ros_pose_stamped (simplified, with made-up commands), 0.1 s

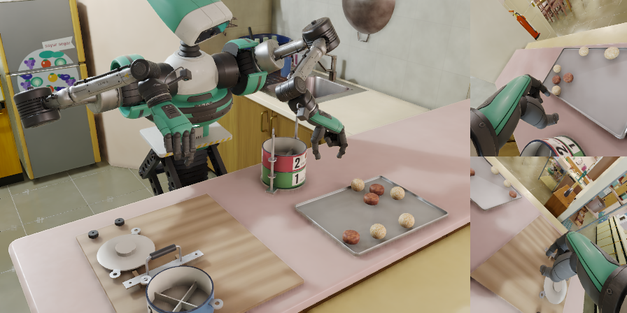R 457 -238 202, -1 0 -100, 98 18 -1, 13, tips 15 27 124, 15 66 125, 6 43 74, -10 40 66, -22 39 60. L 527 175 129, -2 8 -100, -52 -85 -6, 28, tips 15 -17 124, 15 -76 125, 7 -44 74, -9 -40 66, -21 -39 59. Base. Camera 1362 -645 701, -76 47 -45, 53 85 -1
right_pose: {position: {x: 0.4574, y: -0.2377, z: 0.2020}, orientation: {x: -0.640, y: -0.768, z: 0.002, w: 0.002}}
right_gripper: {position: 0.0125}
right_thumb: {thumb_x: 0.0152, thumb_y: 0.0273, thumb_z: 0.1244}
right_index: {index_x: 0.0153, index_y: 0.0664, index_z: 0.1251}
right_middle: {middle_x: 0.0061, middle_y: 0.0433, middle_z: 0.0741}
right_ring: {ring_x: -0.0101, ring_y: 0.0399, ring_z: 0.0660}
right_little: {little_x: -0.0216, little_y: 0.0390, little_z: 0.0598}
left_pose: {position: {x: 0.5273, y: 0.1750, z: 0.1292}, orientation: {x: -0.962, y: 0.269, z: 0.019, w: 0.035}}
left_gripper: {position: 0.0276}
left_thumb: {thumb_x: 0.0147, thumb_y: -0.0173, thumb_z: 0.1245}
left_index: {index_x: 0.0151, index_y: -0.0758, index_z: 0.1253}
left_middle: {middle_x: 0.0066, middle_y: -0.0440, middle_z: 0.0738}
left_ring: {ring_x: -0.0095, ring_y: -0.0402, ring_z: 0.0656}
left_little: {little_x: -0.0213, little_y: -0.0391, little_z: 0.0595}
base: {forward: 0.0000, left: 0.0000, turn_left: 0.000}

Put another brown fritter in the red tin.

right_pose: {position: {x: 0.4572, y: -0.2377, z: 0.2018}, orientation: {x: -0.640, y: -0.768, z: 0.002, w: 0.002}}
right_gripper: {position: 0.0122}
right_thumb: {thumb_x: 0.0149, thumb_y: 0.0273, thumb_z: 0.1242}
right_index: {index_x: 0.0152, index_y: 0.0661, index_z: 0.1250}
right_middle: {middle_x: 0.0060, middle_y: 0.0434, middle_z: 0.0747}
right_ring: {ring_x: -0.0102, ring_y: 0.0400, ring_z: 0.0665}
right_little: {little_x: -0.0211, little_y: 0.0390, little_z: 0.0602}
left_pose: {position: {x: 0.5635, y: 0.1990, z: 0.1121}, orientation: {x: -0.945, y: 0.311, z: 0.079, w: 0.053}}
left_thumb: {thumb_x: 0.0152, thumb_y: -0.0174, thumb_z: 0.1245}
left_index: {index_x: 0.0151, index_y: -0.0759, index_z: 0.1253}
left_middle: {middle_x: 0.0066, middle_y: -0.0440, middle_z: 0.0739}
left_ring: {ring_x: -0.0095, ring_y: -0.0403, ring_z: 0.0648}
left_little: {little_x: -0.0209, little_y: -0.0392, little_z: 0.0588}
base: {forward: 0.0001, left: 0.0000, turn_left: 0.000}
